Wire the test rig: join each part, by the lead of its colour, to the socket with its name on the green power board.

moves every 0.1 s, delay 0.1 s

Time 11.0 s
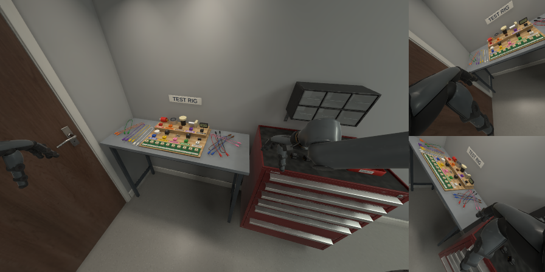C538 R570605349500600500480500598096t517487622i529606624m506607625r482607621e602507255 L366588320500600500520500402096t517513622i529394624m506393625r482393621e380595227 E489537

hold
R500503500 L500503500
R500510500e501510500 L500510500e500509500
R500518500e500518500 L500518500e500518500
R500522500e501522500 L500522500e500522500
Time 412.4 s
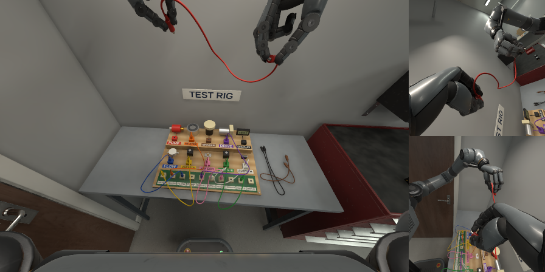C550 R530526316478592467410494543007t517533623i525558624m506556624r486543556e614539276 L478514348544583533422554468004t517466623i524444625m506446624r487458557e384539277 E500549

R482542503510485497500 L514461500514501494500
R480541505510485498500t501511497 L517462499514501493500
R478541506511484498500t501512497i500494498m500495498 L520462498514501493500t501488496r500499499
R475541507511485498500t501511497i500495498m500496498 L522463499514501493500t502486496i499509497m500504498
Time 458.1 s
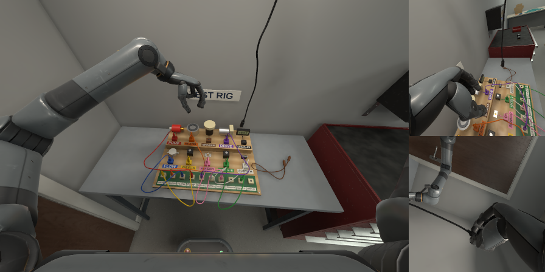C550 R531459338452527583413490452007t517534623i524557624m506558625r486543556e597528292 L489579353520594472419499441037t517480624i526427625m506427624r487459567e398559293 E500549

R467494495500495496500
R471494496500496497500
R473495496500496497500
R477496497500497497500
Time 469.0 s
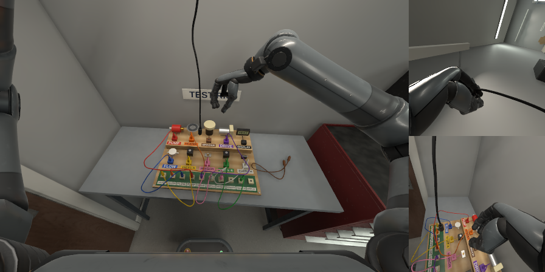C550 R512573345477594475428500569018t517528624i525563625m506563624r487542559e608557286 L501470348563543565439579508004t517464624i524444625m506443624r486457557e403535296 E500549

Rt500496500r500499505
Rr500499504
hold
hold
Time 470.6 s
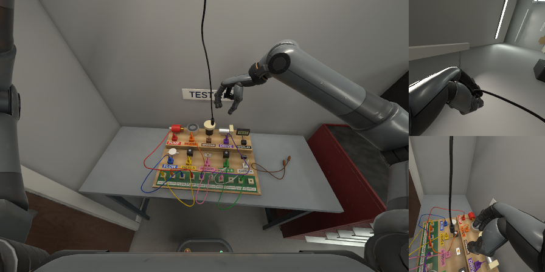C550 R518579351476594476428499570036t517520624i526573625m506573624r487540567e609560285 L501470348563543565439579508004t517464624i524444625m506443624r486457557e403535296 E500549

hold
hold
hold
hold
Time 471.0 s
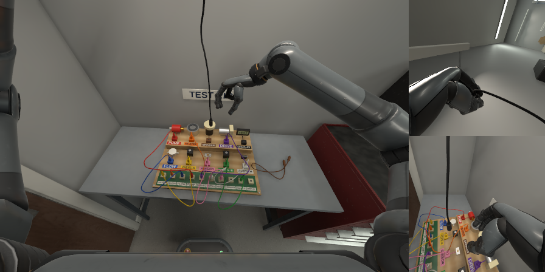C550 R518579351476594477428499570036t517520624i526573625m506573624r487540567e609560285 L501470348563543565439579508004t517464624i524444625m506443624r486457557e403535296 E500549

hold
hold
hold
R491504492
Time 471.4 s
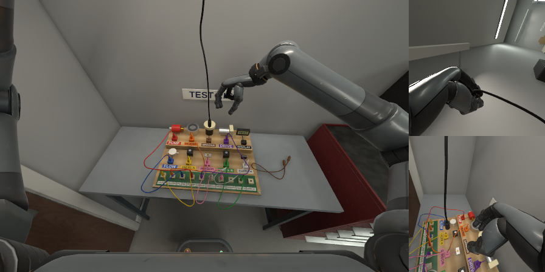C550 R518579351476594477428499570036t517520624i526573625m506573624r487540567e609560285 L501470348563543565439579508004t517464624i524444625m506443624r486457557e403535296 E500549

R482508483
R478510479499499500500e500501500
R480509481 Lt504484495i499511496m500507497
R487505488
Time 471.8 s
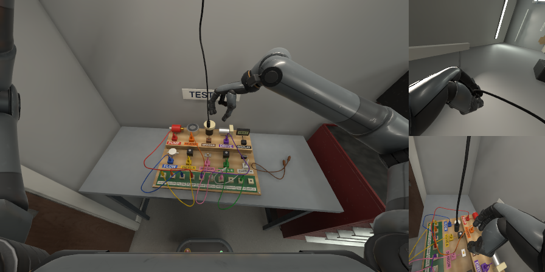C550 R511583345476594476428500569036t517520624i526573625m506573624r487540567e609561285 L501470348563543565439579508004t517464624i524444625m506443624r486457557e403535296 E500549

hold
hold
hold
hold
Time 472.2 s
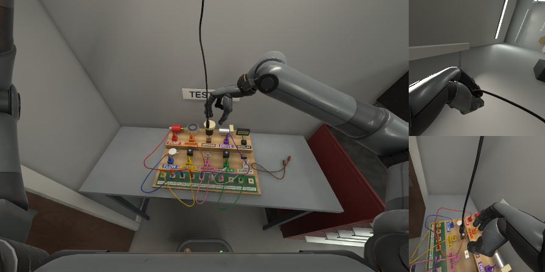C550 R509583343476594476428500569036t517520624i526573625m506573624r487540567e608561285 L501470348563543565439579508004t518464624i524444625m506444624r486457557e403535296 E500549

hold
hold
hold
hold
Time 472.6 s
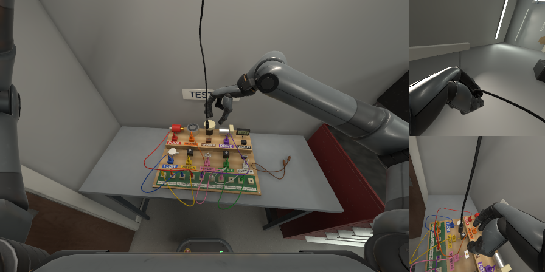C550 R509583343476594476428500569036t517520624i526573625m506573624r487540567e609561285 L501470348563543565439579508004t518464624i524444625m506444624r486457557e403535296 E500549

hold
Lt502484495
R499500499
R492501495
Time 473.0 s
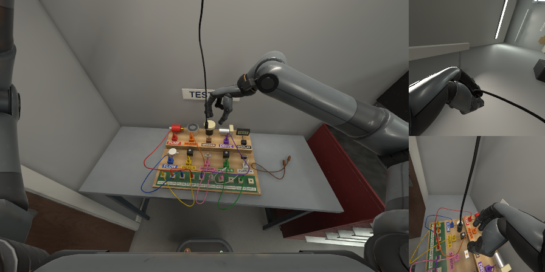C550 R509583343476594476428500569036t517520624i526573625m506573624r487540567e608561285 L501470348563543565439579508004t517464624i524444625m506444624r486457557e403535296 E500549

R485502491500501500500
R488501493
hold
hold
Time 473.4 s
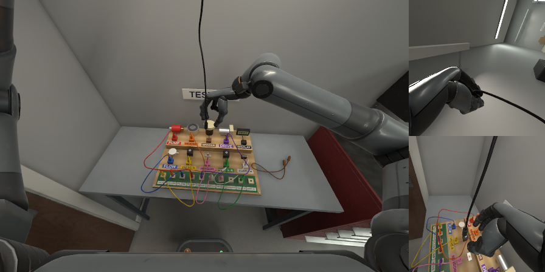C550 R505584340476594476428500570036t517520624i526573625m506573624r487540567e607562286 L501470348563543565439579508004t517464624i524444625m506444624r486457557e403535296 E500549

hold
hold
hold
R493500492t500503500i500498500m500499500
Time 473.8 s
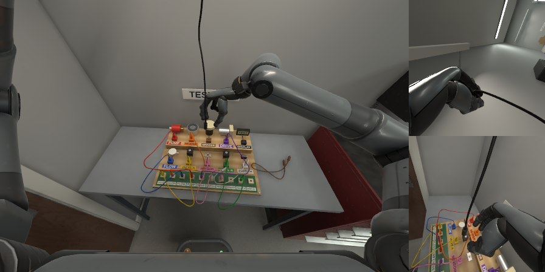C550 R505584340476594476428500570036t517520624i526573625m506573624r487540567e607562286 L501470348563543565439579508004t517464624i524444625m506444624r486457557e403535296 E500549

R488500485501499499500t500506500i500495500m500495500
R488499486
R492499491500500500500t500505500i499495500m500495500
R496500495t500505500i499495500m500495500
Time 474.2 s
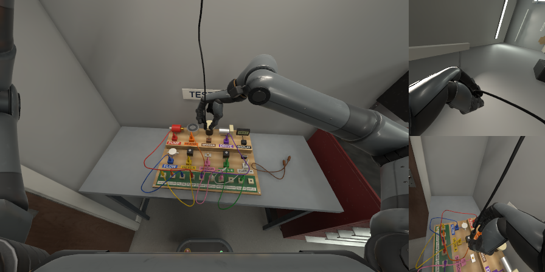C550 R501584335477594476428500569027t517525624i526569625m506569624r487540567e607562287 L501470348563543565439579508004t517464624i524444625m506444624r486457557e403535296 E500549

Ri499495500m500495500
R499500499t500505500i499494500m500495500
Rt500505500i499494500m500495500
Rt500505500i499494500m500495500
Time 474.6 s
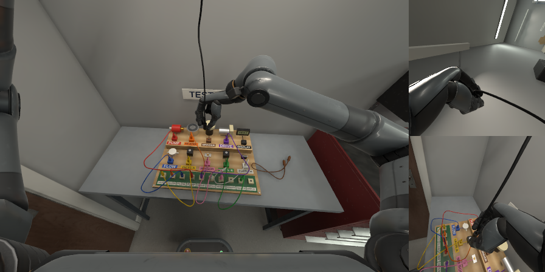C550 R500584334477594476428500569017t517530624i525563625m506564624r487540567e606562287 L501470348563543565439579508004t517464624i524444625m506444624r486457557e403535296 E500549

Rt500505500i499494500m500495500
Rt500505500i499494500m500495500 Lt501484494
Rt500501499i500498499m500495500
Rt500503499i500497499m500499500
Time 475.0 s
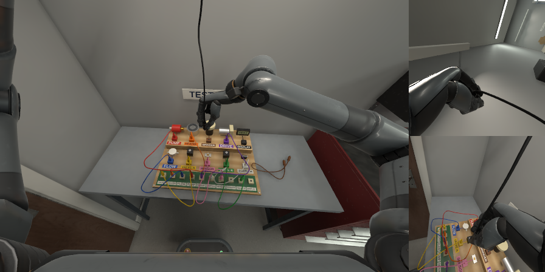C550 R500584334477594476428500569007t517534624i524557626m506558625r487540567e606562288 L501470348563543565439579508004t517464624i524444625m506444624r486457557e403535296 E500549

Rt501509497i500495498m500498498r500500499
Rt502515495i499492497m500496497r500500497
Rt502516495m500494497
Ri499491497r500500497 Lt503483495
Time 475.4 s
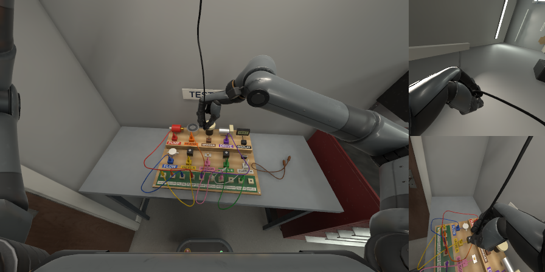C550 R500584334477594476428500569004t516536623i524556625m506557624r487541565e606562287 L501470348563543565439579508004t516464624i524444625m506443624r486457557e403535296 E500549

R502501501t503520493i499489496m500491496r500500497 L498504499499500500500t504477491i499514494m500510495
R504503503t503521492i499488495m500490495r500500497 L496509499497500502500
R505503505t503521492i499487495r500500497 L492518498495499504500i499515494
R506503506500499501500t503522492r500500497 L488527497493499505500
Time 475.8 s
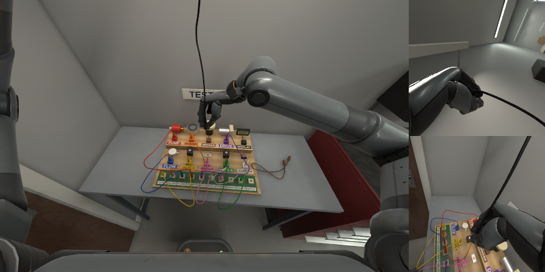C550 R501585335477594476428500569003t516537623i524556625m506557624r487541561e607562287 L500473347562546563437578505003t516464624i524444625m506443624r486457557e402536295 E500549

R509505508t503522491 L484535497491499507500
R511507511i499487495m500489494r500501497 L482542496489499509500
R514508513500499501500 L482547496487499509500
R516509514501499501500 L483548496487499509500e481510482
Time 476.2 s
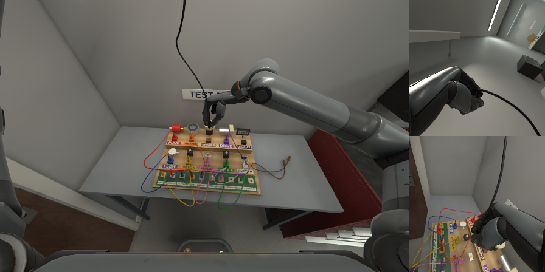C550 R504587339476594476427499568003t516537623i524556625m506558624r487541559e608563286 L494487346556559558430572495003t516463624i524444625m506443624r486457557e395540290 E500549

R517510514501499501500r500501499 L484548497487499509500e483507482
R519511515501499501500 L485548497487499509500
R521512515501499501500 L487549498487499509500
R521513515502499501500 L488550499487499508500
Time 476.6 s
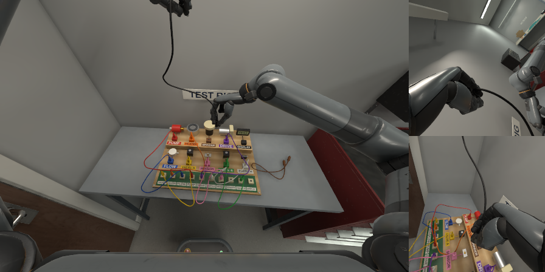C550 R512591345475594477426497567002t516538623i524556625m506558624r487542557e610565283 L487509344547575546422560481003t516463624i524444625m506443624r486457557e387545282 E500549

R521513515502499501500 L490551500487499508500
R521513514502499501500 L492550500487499507500
R522513513502499500500 L494551501487499506500e495508493
R522514512502500500500 L496551502487499506500e497507496
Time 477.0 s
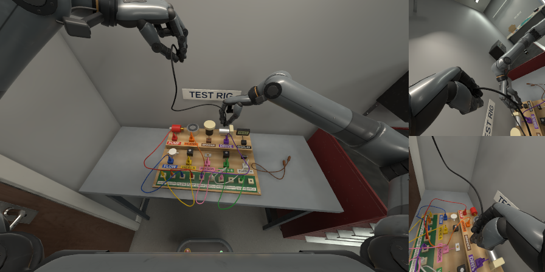C550 R522598352474594479425493565002t516538623i524556625m506558624r486542557e611567280 L481535343536589529416544469003t516463624i524444625m506443624r486457557e384550278 E500549

R522514511503500500500 L498552503488499506500e499509498
R523514511503500499500 L501552504489499505500e501511501
R523513511503500499500 L504552504490499504500e501514502
R522514509503499499500e503501495 L505552504491499503500e503514504
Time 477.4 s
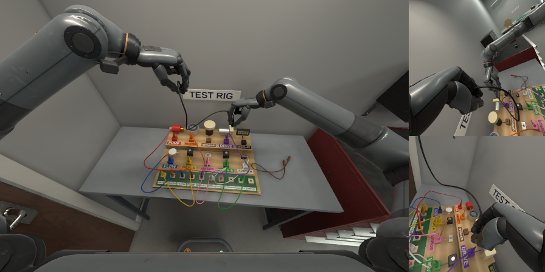C550 R531603357474595482425492565002t516538623i524556625m506558624r486542557e613569278 L481555344529595514414533461003t516463624i524444625m506443624r486457557e383554277 E500549

R522515508503499499500 L507552504491498503500
R523514509503500499500 L509550505492498503500
R522515507503500498500 L510552505493498503500
R520512506t504521492i499486495m500488494 L512551506494497503500
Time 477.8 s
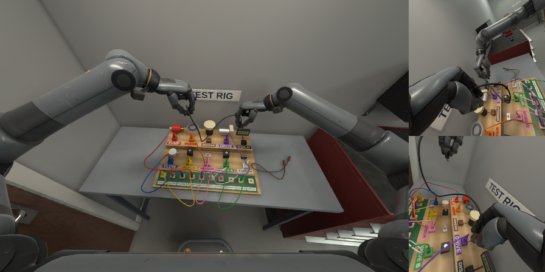C550 R541609361475596486424490564002t516538623i524556625m506558624r486542557e614570275 L483578346525597502413523456003t516463624i524444625m506443624r486457557e385561279 E500549

R518511505502500499500 L513551506495497503500
R516511505503500499500 L514550506495497502500
R514509504t503522491m500489495 L513545505496497502500
R510506503501500499500 L511538505497498502500e511513507
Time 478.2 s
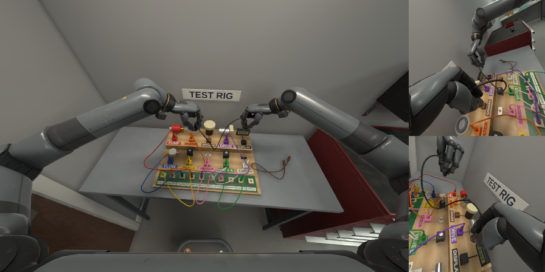C550 R550615364477597490424488564001t517538623i524554625m506558625r486542557e615571273 L490603348521598493415514450003t516463624i524444625m506443624r486457557e390570283 E500549

R507504502501500499500 L508528504498499501500
R506504502501500499500 L505518502499499501500
R504502501501500499500 L503510500
L501503500
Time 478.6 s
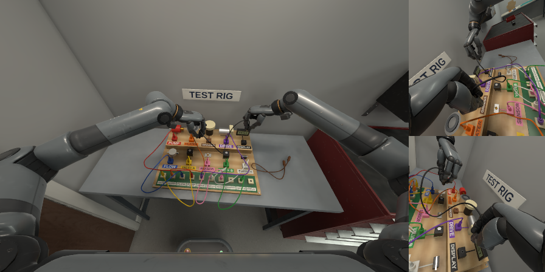C550 R553618365479597492423489563001t516539623i524555625m506558625r486542557e615572273 L493615350519598490415511448003t516463624i524444625m506443624r486457557e394575285 E500549

hold
R500500499
hold
R500500500
Lt504478491m500511494
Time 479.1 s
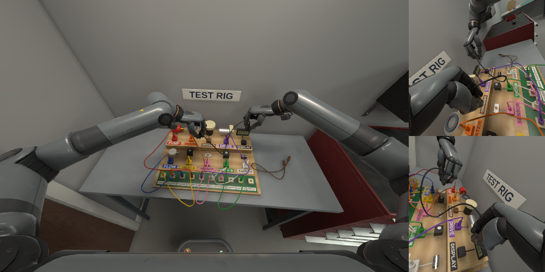C550 R553618365479597492423489563001t516539623i524555625m506558625r486542557e615572272 L493615350519598490416511448003t516463624i524444625m506443624r486457557e394575285 E500549

R500504499501500499500
R500510498503500499500
R500520496505500498500
R500530496507501497500
R500533497506501498500
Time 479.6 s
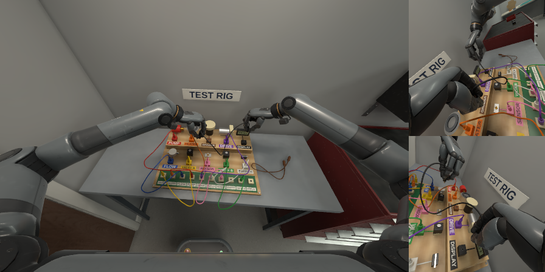C550 R553622365481598496423488563001t516539623i524555625m506558625r486542557e616573271 L493615350519598490416511448003t517463623i524444625m506443624r486457557e394575285 E500549

R500531498503500499500
R500523499501500499500e498506500
R499517499
R500510500
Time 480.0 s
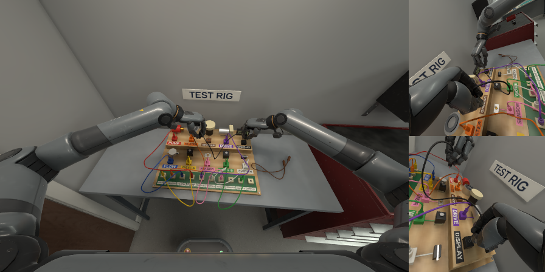C550 R553635364483599501423486562001t516539623i524555625m506558625r486542557e615578269 L493615350519598490416511448003t517463623i524444625m506443624r486457557e394575285 E500549

R500508499
R500505500
R500505500
hold
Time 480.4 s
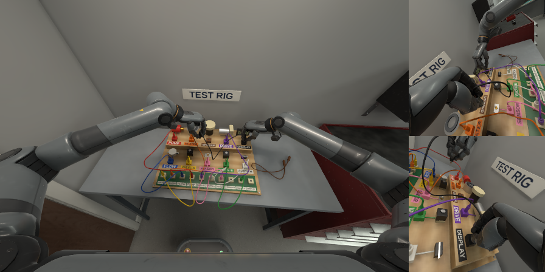C550 R553638364483599502423486563001t516539623i524555625m506558625r486542557e615579269 L493615350519598490416511448003t517463623i524444625m506443624r486457557e394575286 E500549

hold
R500504500499500500500
R501506500497500500500
R501507500496500500500
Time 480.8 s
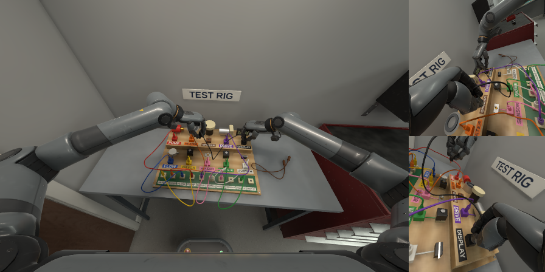C550 R553638365483599502423486563001t516539623i524555625m506558625r486542557e615579269 L493615350519598491416511448003t517463623i524444625m506443624r486457557e394575286 E500549

R501509500
R501509500498500500500
R502510499
R502512499
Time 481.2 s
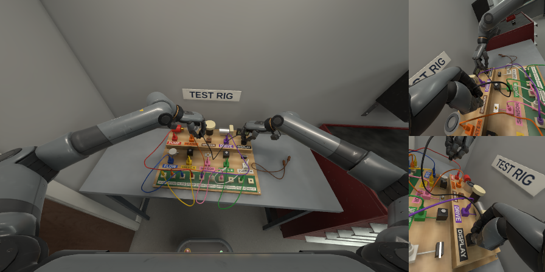C550 R553639365483599499423487563001t516539623i524555625m506558625r486542557e614579271 L493615350519598491416511448003t517463623i524444625m506443624r486457557e395575286 E500549

R501513499498500499500
R501514499
R501516499
R502517499
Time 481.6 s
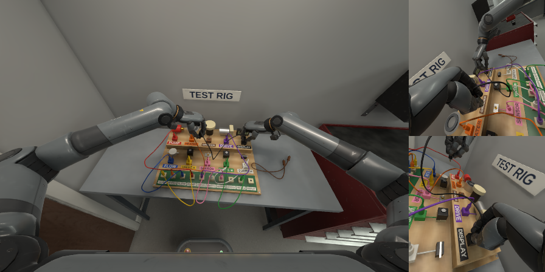C550 R554640365484599499423488563001t516539623i524555625m506559625r486542557e614580271 L493615350519598491416511448003t517463623i524444625m506443624r486457557e395575286 E500549

R501515499
R501517499
R501502502500500500500
hold
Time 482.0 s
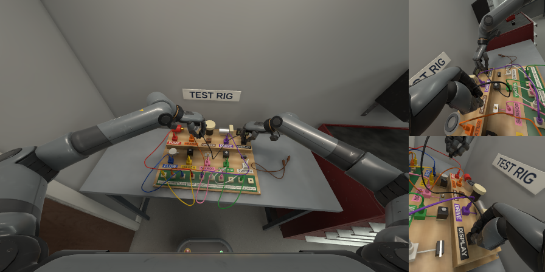C550 R554640366483599499423487563001t516539623i524555625m506559625r486542557e613580272 L493615350519598491416511448003t517463623i524444625m506443624r486457557e395575287 E500549

hold
hold
hold
R500503502
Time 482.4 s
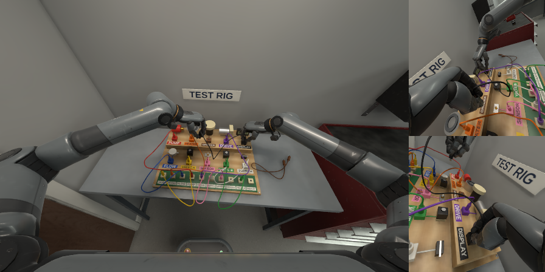C550 R553640365483599499423487563001t516539623i524555625m506558625r486542557e614580271 L493615350519598491416511448003t517463623i524444625m506443624r486457557e395575286 E500549

R500502502
R500500502
R500499502
hold
R500499501500500500500
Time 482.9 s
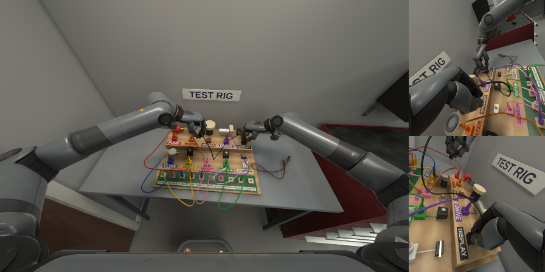C550 R553640365483599499423488563001t516539623i524555625m506558625r486542557e613580270 L493615350519598490416511448003t517463623i524444625m506443624r486457557e394575286 E500549

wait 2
Rt503521492i499488495 L508499497499500499500
Rt502511496i500496498m500495497r500499503 L518498493498501498500
Rt501496500i501507500m500504499r500498506 L531496488497502498500t505478492
R500499502t501487501i501512500m500510500r500497507 L541494484497502497500
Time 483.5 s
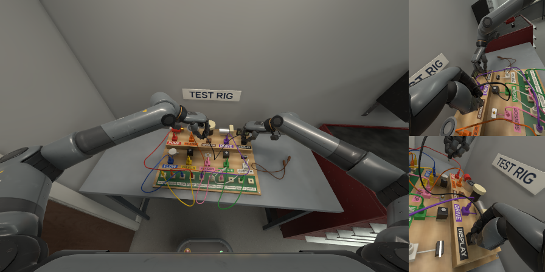C550 R553640365483599499423488563001t516538623i524555625m506558625r487542557e614580270 L497614348520597489415512448003t517463623i524444625m506443624r486457557e396576287 E500549

R501494502t501486501i501514500m500510500r500499507 L546494480497501497500
R502489502t500488500i501511499r500500505 L546496477496501497500
R503480503t500496500i500504500m500502500 L546497474496501498500
R505471505 L545499473497501498500
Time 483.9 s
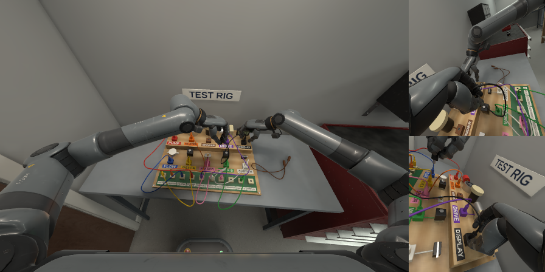C550 R554637365483599499423488563028t517525624i526569624m506569625r487540566e614579270 L518612338524595482415512449003t518464624i524444625m506444624r486457557e405580293 E500549

R507465507t500501500 L544504472497500499500
R509462507i500499500 L543509470497500499500
R515463505499501502500 L540514470497499500500e528513505
R522469502499501503500 L537520471497499501500
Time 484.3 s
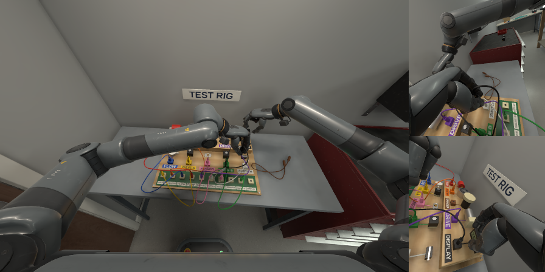C550 R557621368483599499423488563027t517525623i526569625m506569625r487540567e615574271 L538615326525594477415510449003t518464624i524444625m506444624r486457557e418585297 E500549

R534478497499501504500 L533525473498499501500
R545488492498501505500e510489486 L528530477498499501500
R550495488497500504500 L518535485
R551499485496499502500 L508539493
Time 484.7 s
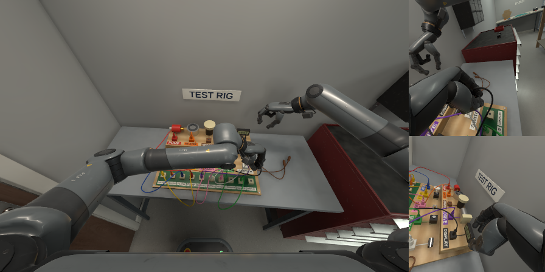C550 R574613366477597497425484565027t517525623i526569625m506569625r487540567e619568267 L551626315523594474415507447003t518464624i524444625m506444624r486457557e430592297 E500549

R549501481495498499500 L501539497t502478491i499516493
R547500477494498496500 L499536499
R543497474494498494500 L499527500
R537496473495498494500 L500518500
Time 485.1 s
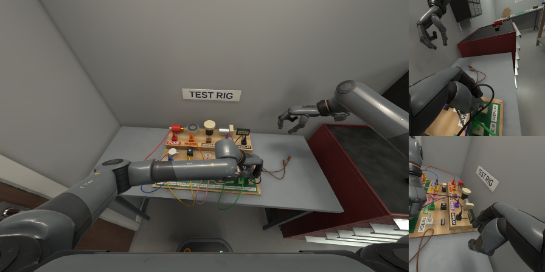C550 R593613358479597491424489564027t517525623i526569625m506569625r487540567e622565261 L552641314523594474415507447003t517464624i524444625m506444624r486457557e432599292 E500549

R527496478497499494500e506484488 L500513500t503475490i499514494m500510495
R516497485498499496500e504485490 L500509500
R507498493498500498500e502491495 L499506500
R502499498499500499500e500499500 L499505500e500500500
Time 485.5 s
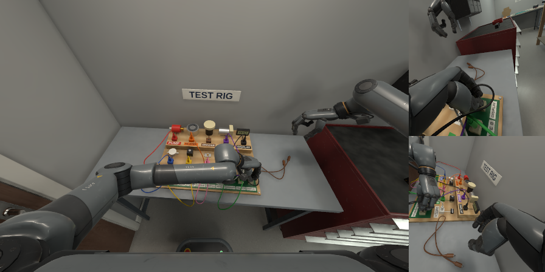C550 R606611349487598485422499563027t517525623i525569625m506569625r487540567e624558256 L552647314524594475415507447003t517463624i524444625m506444624r486457557e433601291 E500549

R500500501 L499505500
hold
hold
L499505500
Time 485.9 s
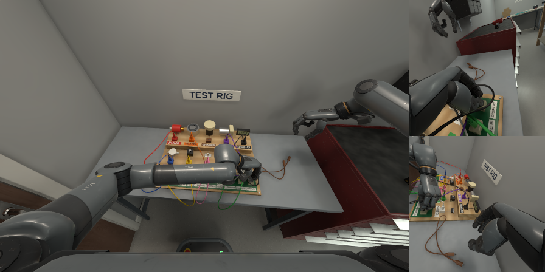C550 R606612348487598485422499563027t517525623i525569625m506569625r487540567e625558256 L552647314524594475415507447003t517463624i524444625m506444624r486457557e433601291 E500549

L499504500
L500501500
L500497500500500500500
L500495500
